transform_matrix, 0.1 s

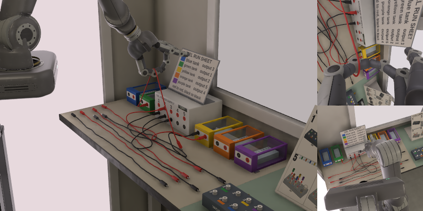R 543 200 1066, 59 15 -80, 77 21 61, 0, tips 0 -11 159, 30 94 176, 0 7 162, -30 102 174. Base. Camera 293 -1493 1590, 13 92 -36, 99 -14 -1
matrix: -0.261 0.768 0.585 0.543 0.965 0.210 0.155 0.200 -0.004 0.605 -0.796 1.066; gripper: 0.000; thumb: 0.000 -0.011 0.159; index: 0.030 0.094 0.176; middle: 0.000 0.007 0.162; ring: -0.030 0.102 0.174
base: 0.000 0.000 0.000

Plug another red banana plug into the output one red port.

matrix: -0.261 0.768 0.584 0.542 0.965 0.211 0.155 0.199 -0.004 0.604 -0.797 1.072; thumb: 0.000 -0.005 0.156; index: 0.030 0.095 0.177; middle: 0.000 -0.003 0.157; ring: -0.030 0.107 0.170
